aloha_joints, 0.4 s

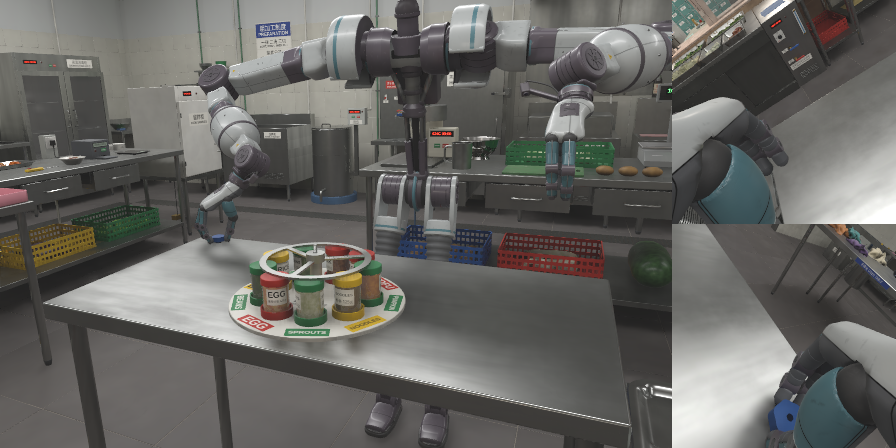R joints 26 82 -56 127 18 -78 121, 412 -492 20, 1 0 -100, 54 -84 1, 29, tips 22 34 152, 30 83 154, 6 84 154. L joints 62 87 -58 123 57 -54 45, 578 440 248, 0 0 -100, -100 0 0, 75, tips 21 -11 153, 30 -105 155, 6 -106 155. Torso joints 539. Base. Camera 1666 423 445, -89 -37 -25, -38 92 -3
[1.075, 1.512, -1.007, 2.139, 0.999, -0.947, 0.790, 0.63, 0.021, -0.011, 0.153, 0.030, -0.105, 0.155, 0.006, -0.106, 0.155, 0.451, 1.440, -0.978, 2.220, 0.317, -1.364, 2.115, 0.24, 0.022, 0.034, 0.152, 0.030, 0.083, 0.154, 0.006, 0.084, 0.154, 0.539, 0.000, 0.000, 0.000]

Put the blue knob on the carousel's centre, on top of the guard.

[1.075, 1.512, -1.007, 2.138, 0.999, -0.946, 0.790, 0.63, 0.021, -0.010, 0.153, 0.030, -0.106, 0.155, 0.006, -0.106, 0.155, 0.466, 1.452, -0.962, 2.253, 0.339, -1.380, 2.085, 0.12, 0.023, 0.054, 0.147, 0.030, 0.069, 0.150, 0.006, 0.076, 0.152, 0.539, 0.000, 0.000, 0.000]
